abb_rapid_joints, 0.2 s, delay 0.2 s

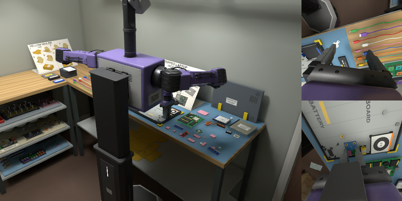R joints 86 30 63 123 -87 -80 36, 318 -61 30, 0 0 -100, 100 -9 0, 24. L joints 87 112 79 135 -70 -95 23, 301 420 131, 0 0 -100, 50 87 0, 94. Torso joints 843. Base. Camera -841 -836 840, 70 55 -45, 62 -78 1
T_ROB_R: MoveAbsJ [86.0,30.0,62.5,122.8,-87.0,-80.0,35.5], vmax, fine, tool0;
T_ROB_R: g_MoveTo 23.8;
T_ROB_L: MoveAbsJ [87.3,111.9,78.7,135.1,-70.4,-95.3,22.6], vmax, fine, tool0;
T_ROB_L: g_MoveTo 94.0;
Set_torso [843.4];
Set_base [0.0,0.0,0.0];

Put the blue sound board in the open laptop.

T_ROB_R: MoveAbsJ [86.1,30.1,62.5,122.9,-87.0,-80.0,35.5], vmax, fine, tool0;
T_ROB_R: g_MoveTo 38.8;
